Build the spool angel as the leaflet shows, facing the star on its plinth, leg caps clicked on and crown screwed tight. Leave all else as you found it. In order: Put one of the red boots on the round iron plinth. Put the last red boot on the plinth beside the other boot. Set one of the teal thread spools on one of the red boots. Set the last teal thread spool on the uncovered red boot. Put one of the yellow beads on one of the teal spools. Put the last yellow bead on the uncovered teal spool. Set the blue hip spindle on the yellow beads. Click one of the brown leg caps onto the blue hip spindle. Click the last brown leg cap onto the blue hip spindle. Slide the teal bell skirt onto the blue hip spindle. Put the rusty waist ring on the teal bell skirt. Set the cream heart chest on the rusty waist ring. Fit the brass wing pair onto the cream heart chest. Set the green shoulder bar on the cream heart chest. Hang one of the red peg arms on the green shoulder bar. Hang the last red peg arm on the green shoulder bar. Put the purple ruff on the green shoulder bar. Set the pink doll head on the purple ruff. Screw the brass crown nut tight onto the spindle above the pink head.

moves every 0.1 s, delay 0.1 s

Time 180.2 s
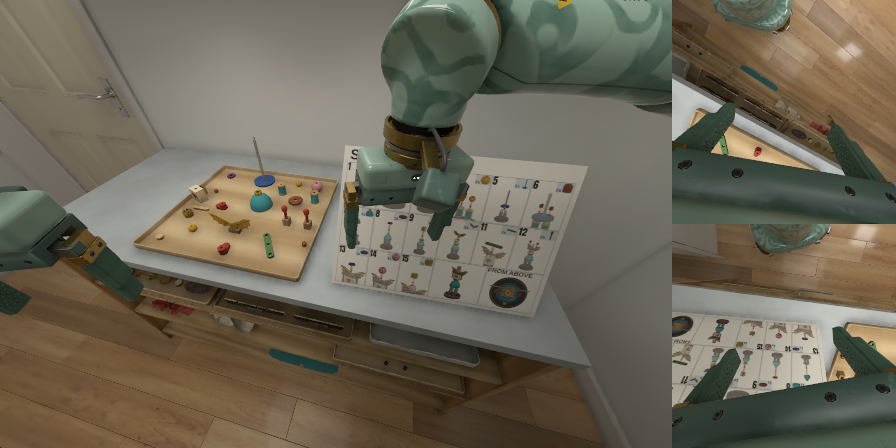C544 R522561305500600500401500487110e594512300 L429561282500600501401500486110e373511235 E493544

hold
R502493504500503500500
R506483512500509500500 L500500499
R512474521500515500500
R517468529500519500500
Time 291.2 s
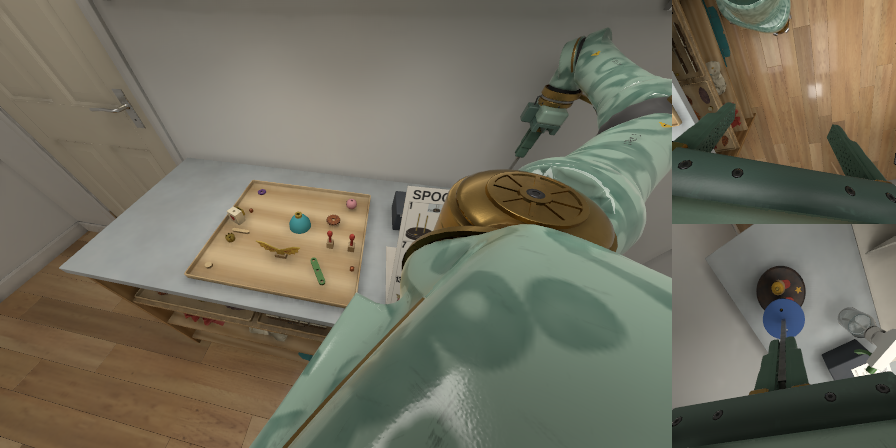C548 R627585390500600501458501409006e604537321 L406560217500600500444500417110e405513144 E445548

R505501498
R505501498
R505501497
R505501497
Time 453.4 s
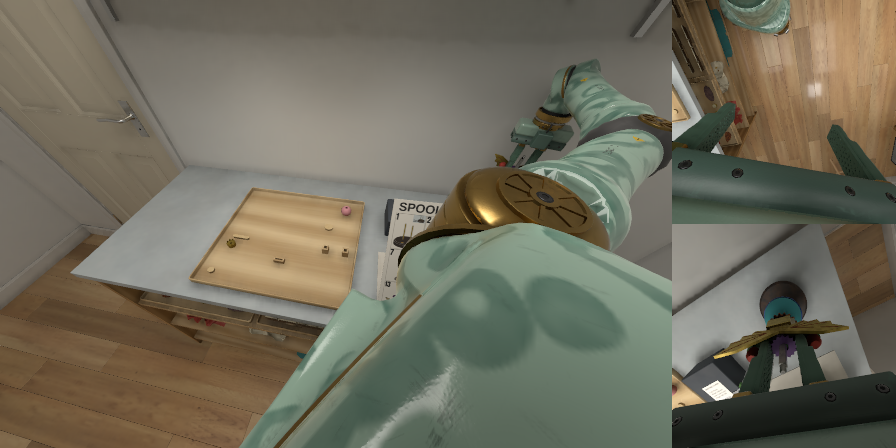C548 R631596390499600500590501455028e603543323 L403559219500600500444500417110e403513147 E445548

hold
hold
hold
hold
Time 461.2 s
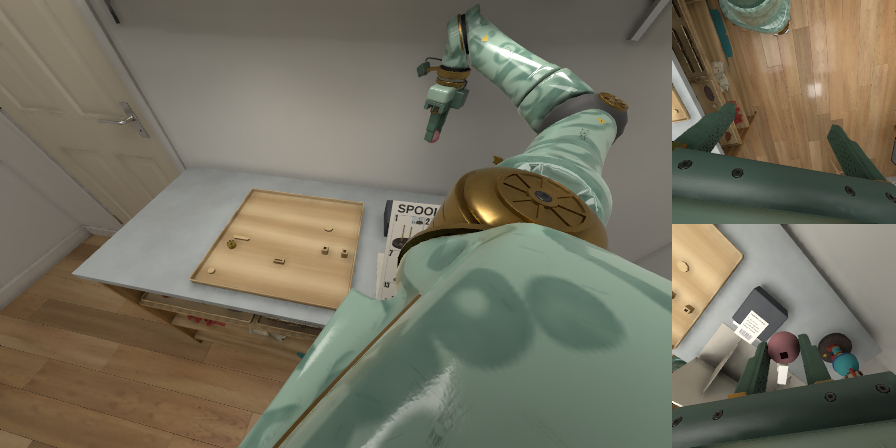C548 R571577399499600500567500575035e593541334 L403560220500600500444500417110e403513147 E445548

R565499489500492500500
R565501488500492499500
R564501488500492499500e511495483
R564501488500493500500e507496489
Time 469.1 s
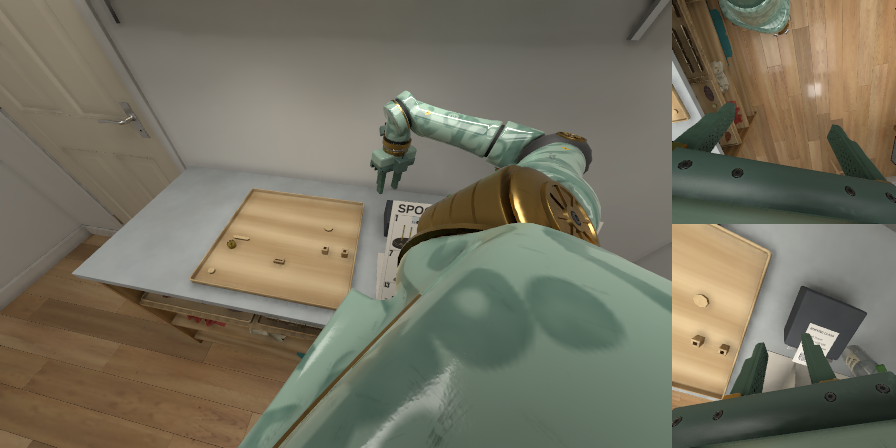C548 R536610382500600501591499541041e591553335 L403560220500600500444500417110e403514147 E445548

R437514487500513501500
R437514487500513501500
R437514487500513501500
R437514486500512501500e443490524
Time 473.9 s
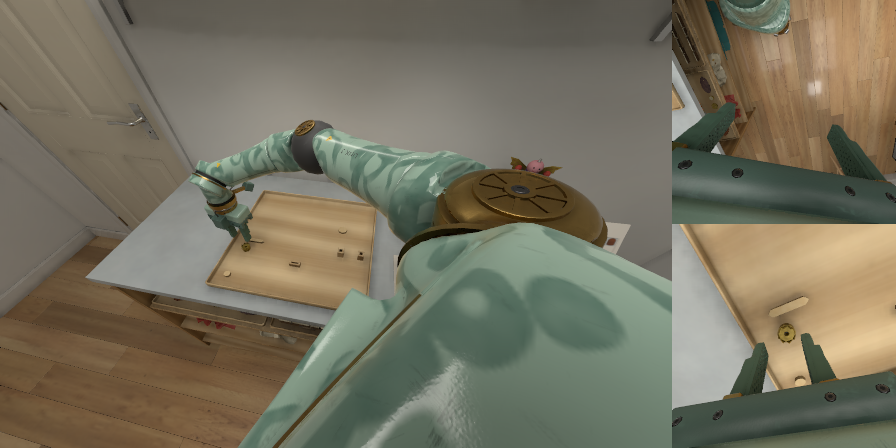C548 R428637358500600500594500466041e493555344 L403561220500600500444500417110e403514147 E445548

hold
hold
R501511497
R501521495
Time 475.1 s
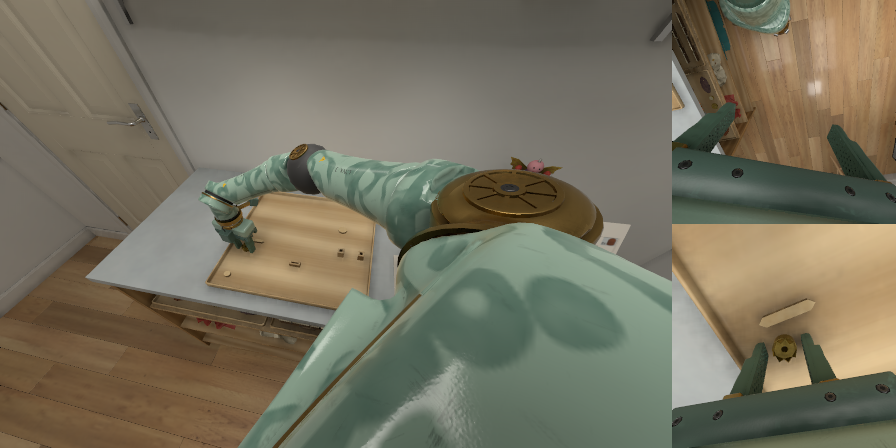C548 R428650356500600500594500466041e491563339 L403561220500600500444500417110e403514147 E445548

hold
hold
hold
R500498500
R500491500
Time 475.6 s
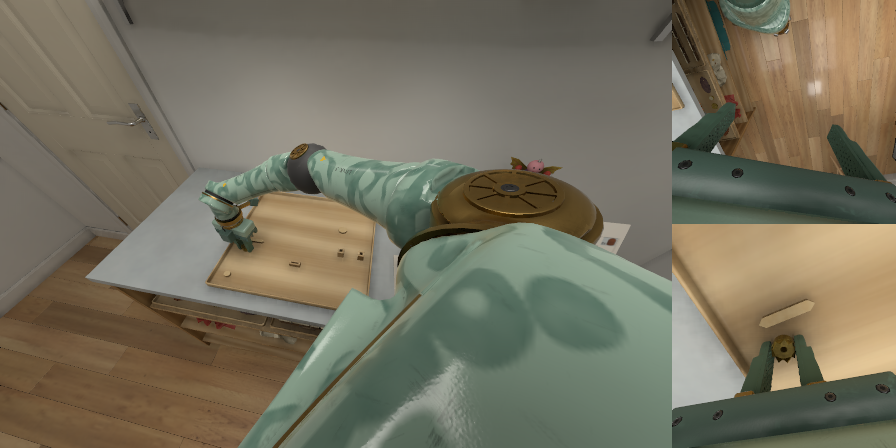C548 R428650356500600500594500466026e491563339 L403561220500600500444500417110e403514147 E445548

R500481500
R500469500
R500461500
R500456500
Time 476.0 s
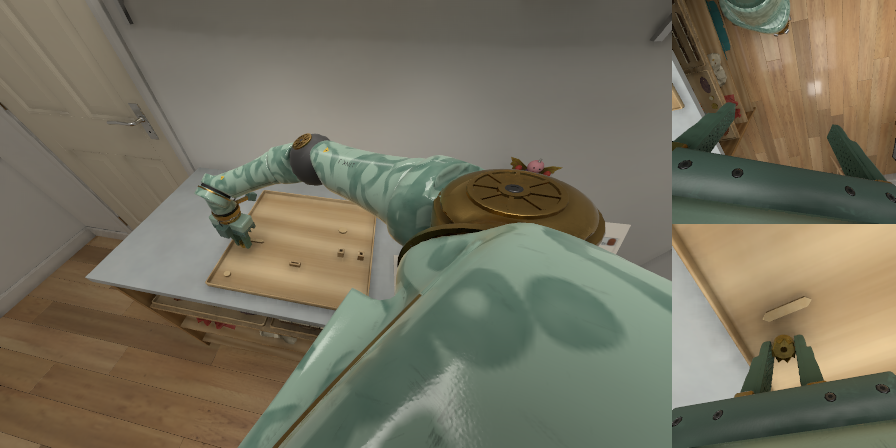C548 R428643356500600501594500466026e493558342 L403561220500600500444500417110e403514147 E445548

R500456499499500500500
R501461499
R501469500
R500482500
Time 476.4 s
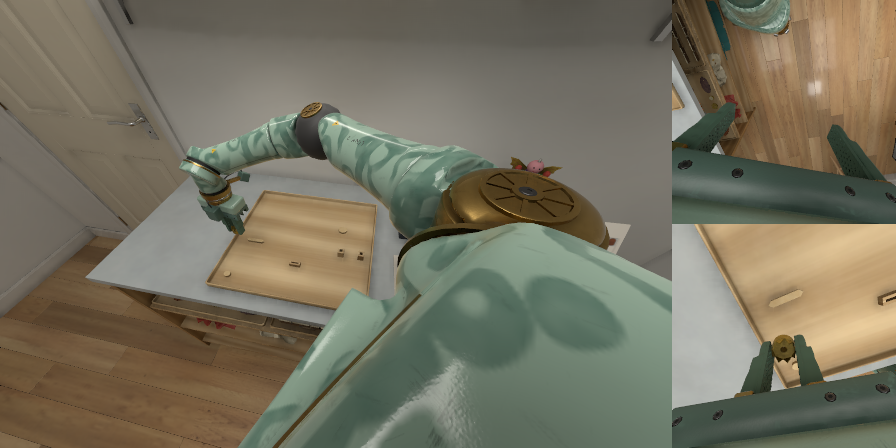C548 R428626356500600500594500466026e496547347 L403561220500600500444500417110e403514147 E445548

hold
R500499499
hold
B499499500
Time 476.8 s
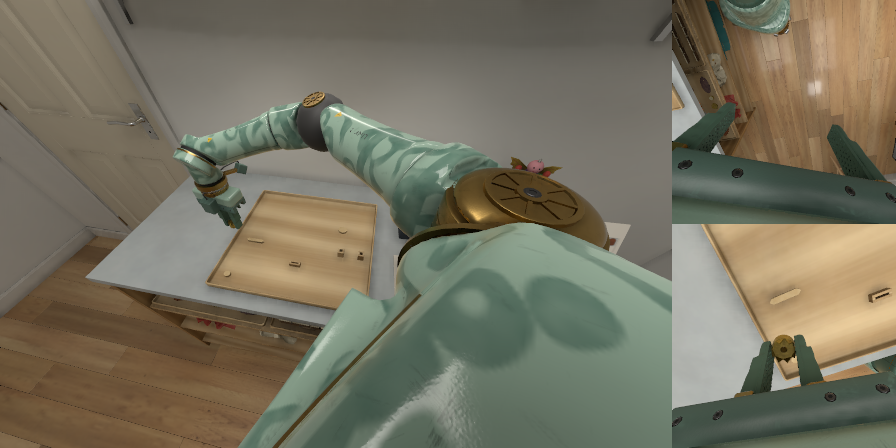C548 R428621356500600500594500466026e497545347 L403561220500600500444500417110e403514147 E445548

B493496500
B481490501
B470484502
B465481502
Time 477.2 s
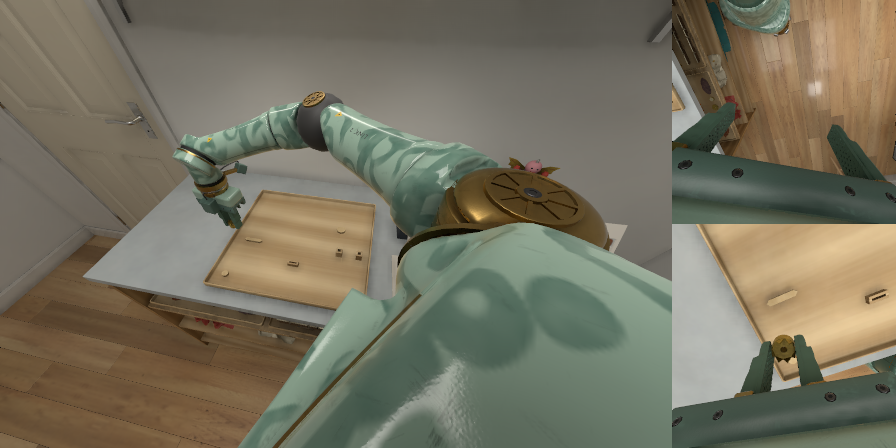C548 R428621356501600500594499466026e498545347 L403561220501600500444501417110e405514146 E445548

B468482501
B477487501
hold
hold
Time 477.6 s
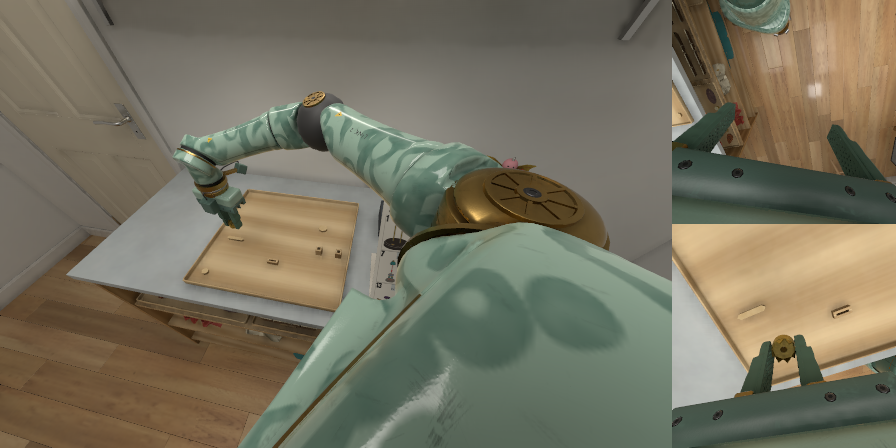C548 R427621356500600500594500466026e495545347 L403560220500600500444500417110e402514147 E445548

hold
hold
hold
hold
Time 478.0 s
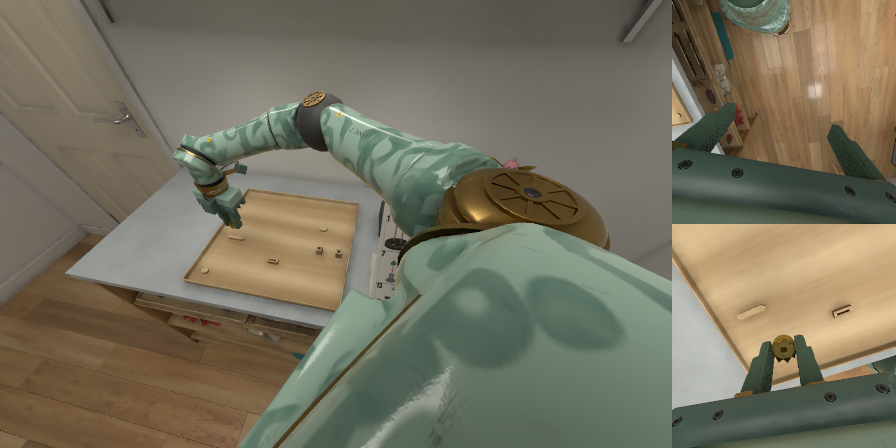C548 R428621356500600500594500466026e497545347 L403561220500600500444500417110e403514147 E445548

hold
R512496503
R528492506
R545488510500501500500
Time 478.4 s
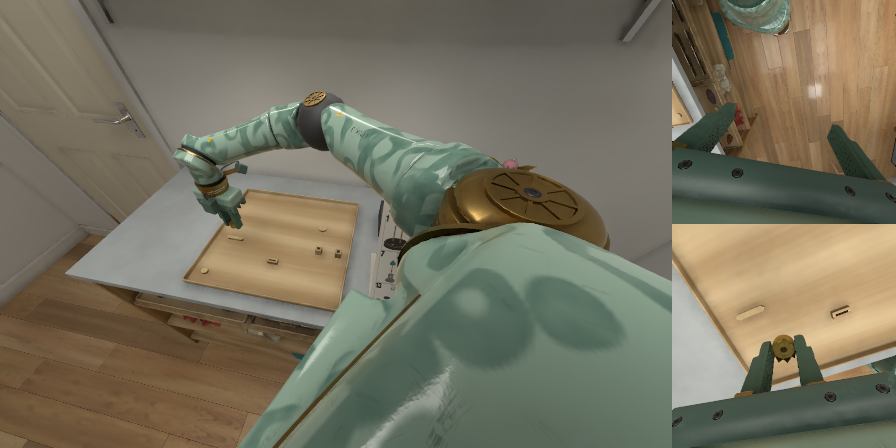C548 R430621357500600500594500466026e499544348 L403561220500600500444500417110e403514147 E445548

R555486512
R561484513499501500500
R562483514
R564483514500501499500
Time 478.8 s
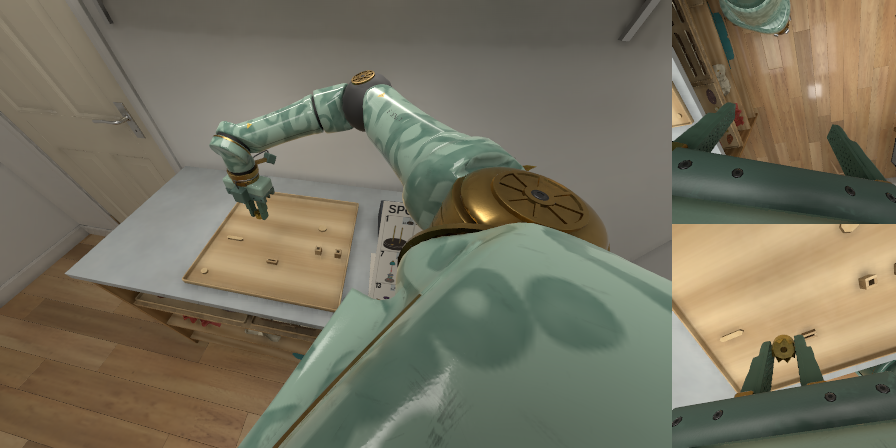C548 R450615362499600500594501465026e520539357 L403561220500600500444500417110e403514147 E445548

R565483514500501499500
R565483514
R565483514499501499500
R563483514
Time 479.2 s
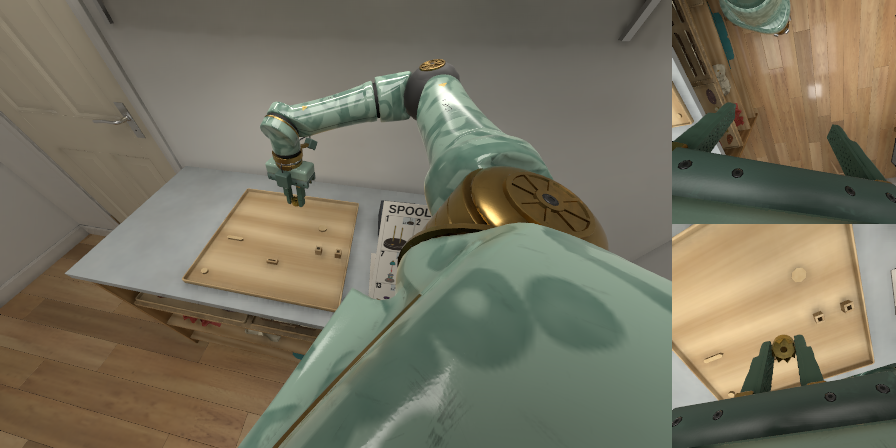C548 R476609368499600500593501464026e547536358 L403561220500600500444501417110e403514147 E445548

R563483514500502499500
R564483514
R564482514
R564481514
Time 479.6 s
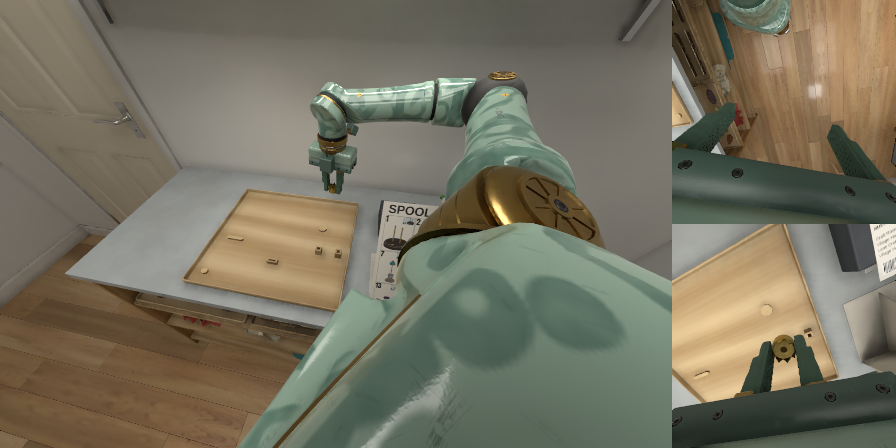C548 R502602374499600500593501462026e571540351 L403561220500600500444501417110e403514147 E445548

R564481515499501499500
R564481514e533516472
R564480514500502499500e529513473
R563478514e525506475
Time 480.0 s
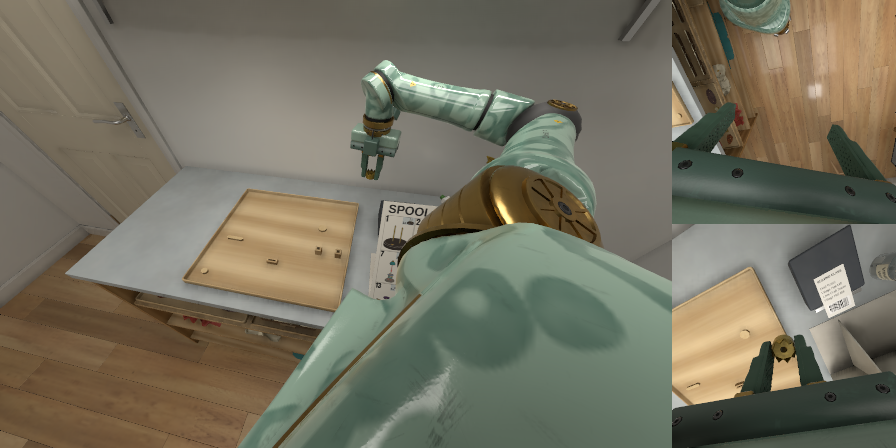C548 R528594380499600500592501462026e588546339 L403561220500600500444500417110e403514147 E445548

R564478513e521498478
R564479512500501499500
R564480510
R566483507500501499500
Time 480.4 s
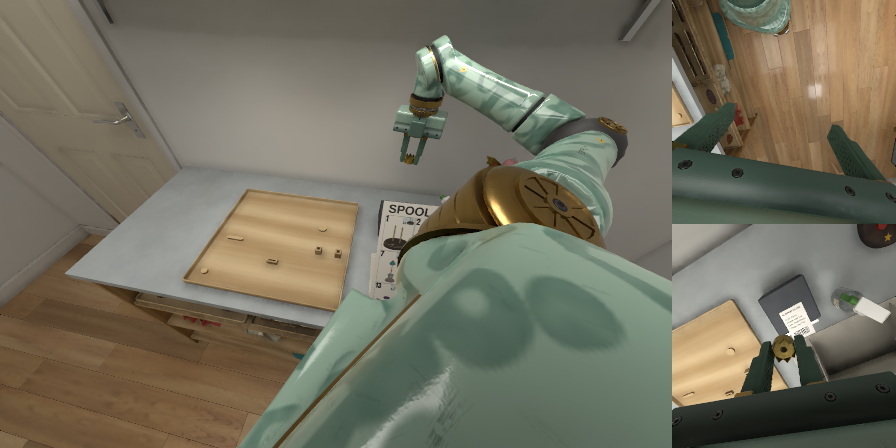C548 R554586385499600500592501460026e598547329 L403560220500600500444500417110e403514147 E445548

R567486505500501499500
R568490502
R568494500500501499500
R568497499500502500500
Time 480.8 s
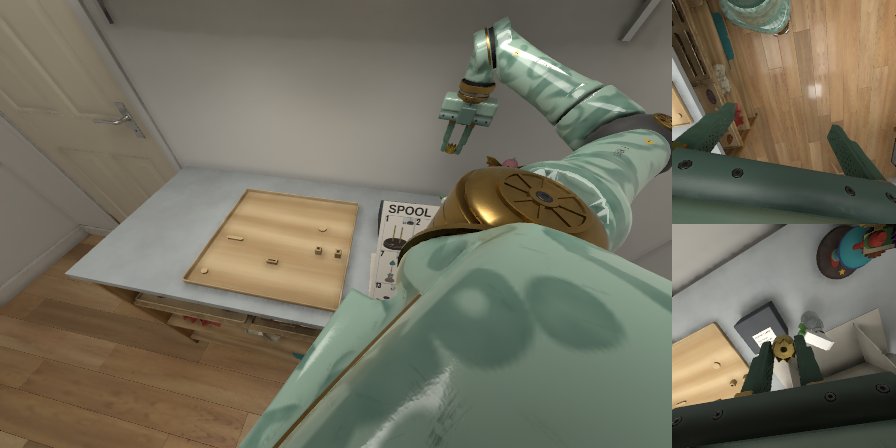C548 R581580388499600500591501459026e604542321 L403560220500600500444500417110e403514147 E445548

R568498498e506492488
R566500496e504494492
R561502495500501499500e501496497
R550502495
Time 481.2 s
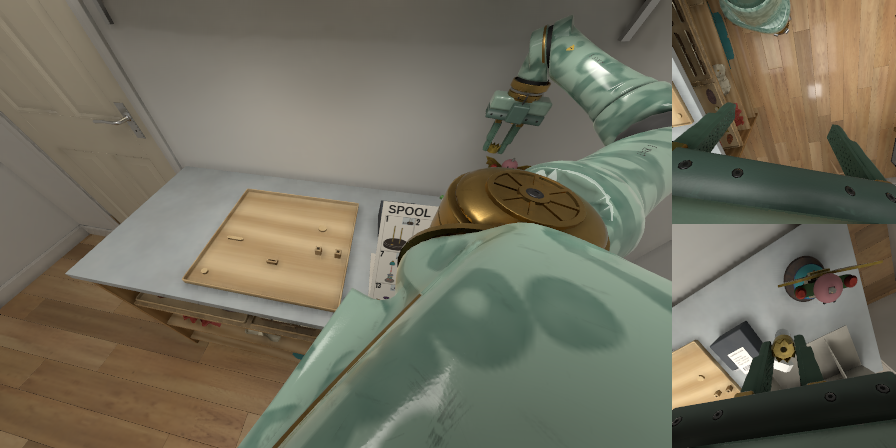C548 R608580387499600500591501458026e606539316 L403561220500600500444500417110e403514147 E445548

R537501497
R520500498
hold
R501500500
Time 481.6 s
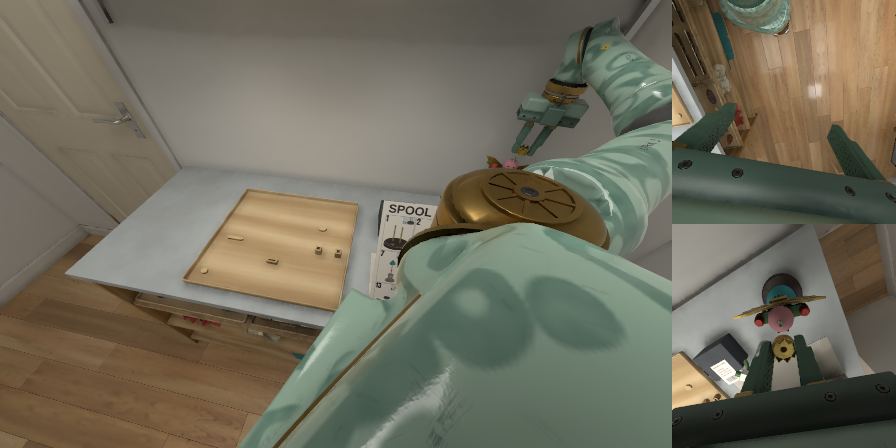C548 R624581386499600500590501457026e606537316 L403560220500600500444500417110e403513147 E445548

hold
hold
hold
Re500494498
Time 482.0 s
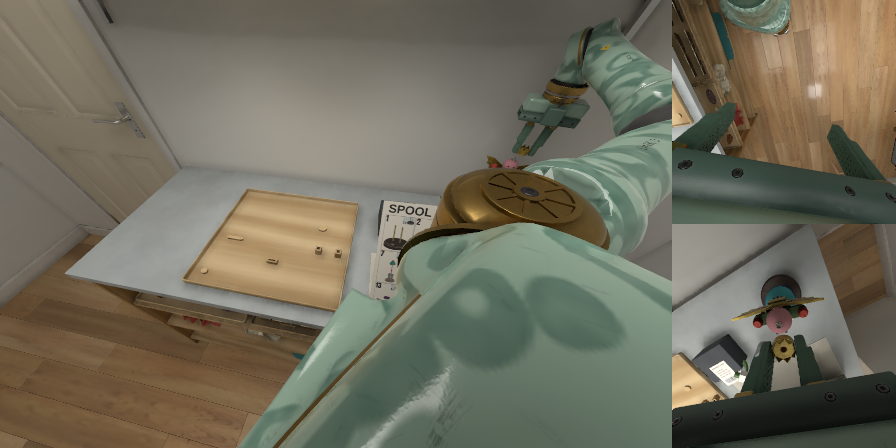C548 R624581386500600500590500457026e606537316 L403560220500600500444500417110e403513147 E445548

Re500486498
Re499480497
Re498479498
Re497479499
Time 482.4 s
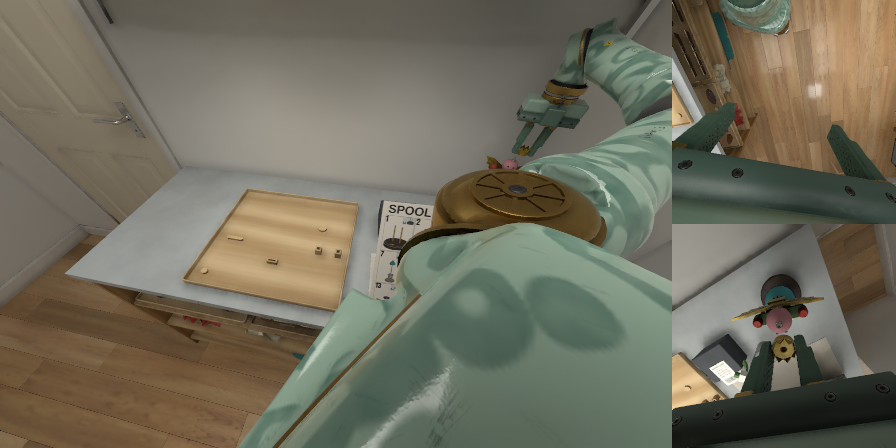C548 R624581386500600500590500457026e606532316 L403560220500600500444500417110e403514147 E445548

Re496480500
hold
hold
hold
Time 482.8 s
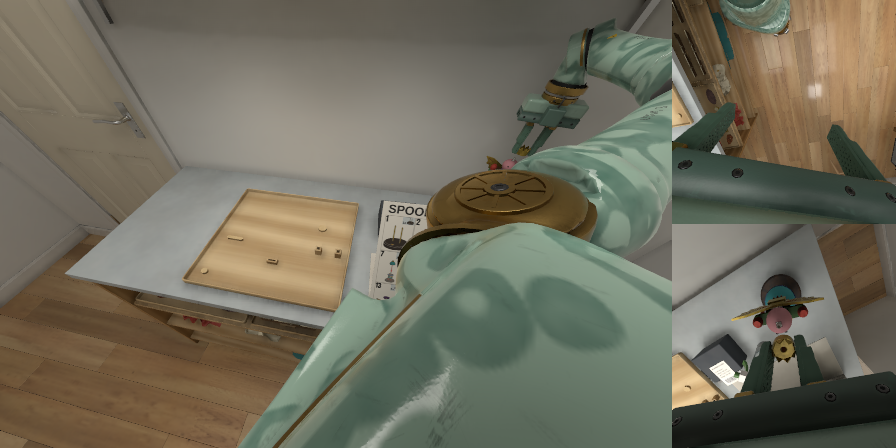C548 R624581386500600500590500457026e605525316 L403561220500600500444500417110e403514147 E445548

hold
R500500501
R501502502
R501504503
R501504504
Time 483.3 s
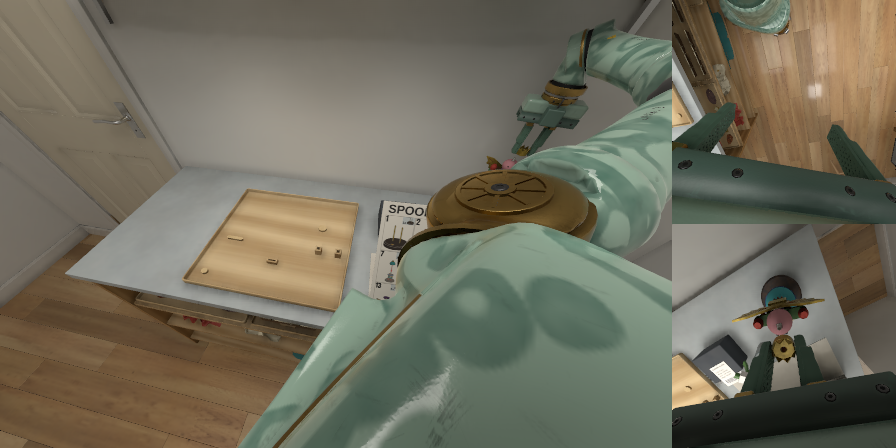C548 R624582386500600500590500457026e605525316 L403560220500600500444500417110e403514147 E445548

R501504504
R501504503
R501504503
R501503503
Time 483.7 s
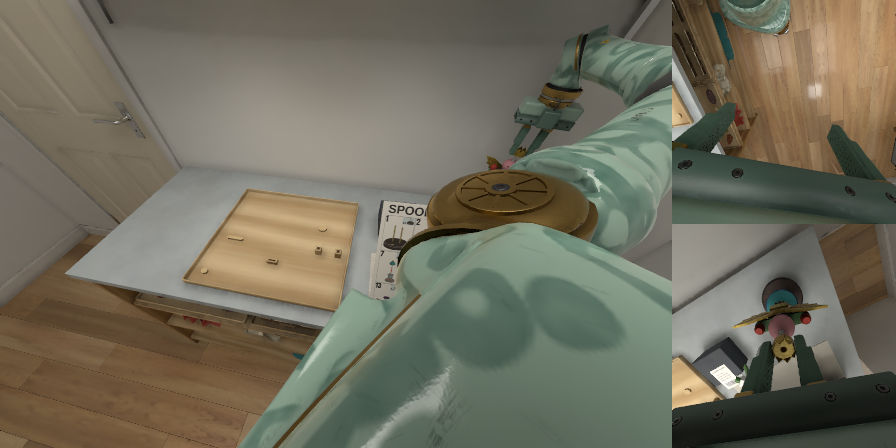C548 R625584388500600500590500457026e604526318 L403560220500600500444500417110e403514147 E445548

R500504502
R500504502
R500505501
R501505500
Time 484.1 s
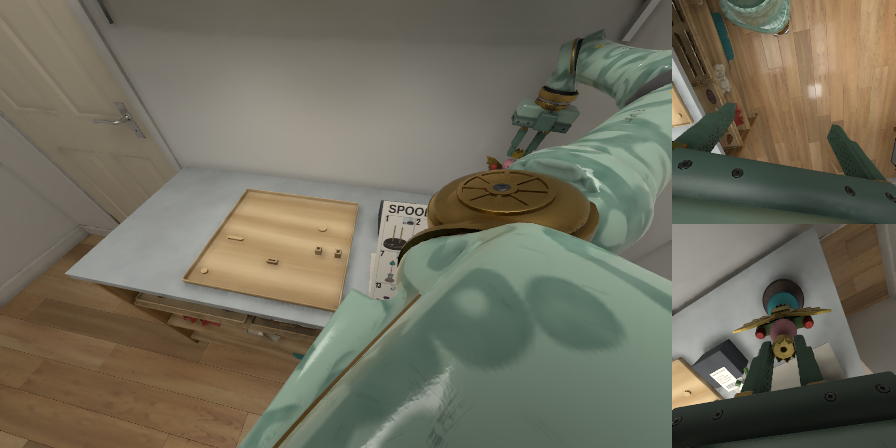C548 R625585389499600500590500457026e603528320 L403560220500600500444500417110e403514147 E445548

R501505500
R500504500
hold
hold
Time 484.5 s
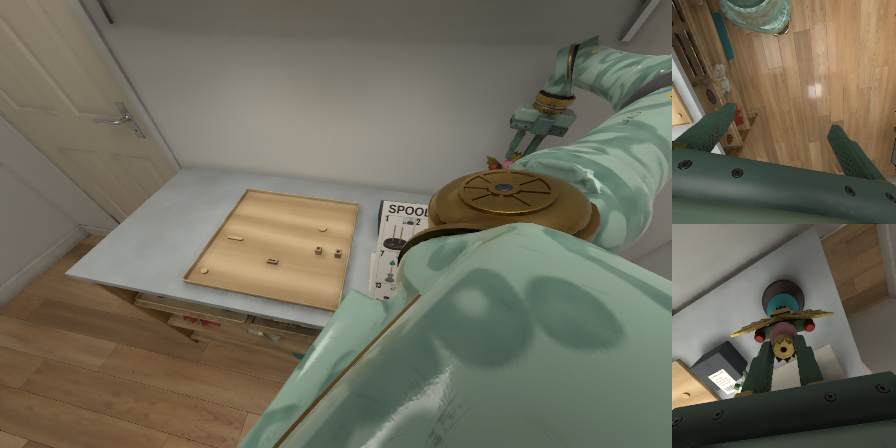C548 R625588389500600500590500457026e603529320 L403560220500600500444500417110e403514147 E445548

hold
hold
hold
R500500499
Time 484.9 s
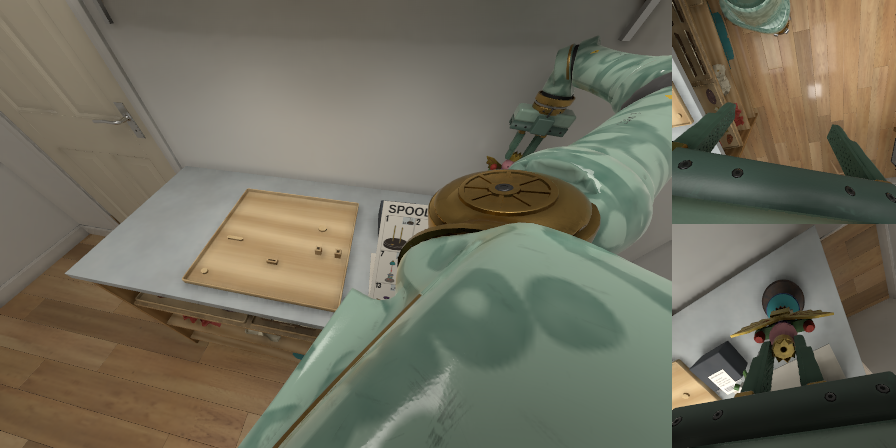C548 R625588389500600500590500457026e603529320 L403560220500600500444500417110e403514147 E445548

hold
hold
R500500499
R500500499500508500500
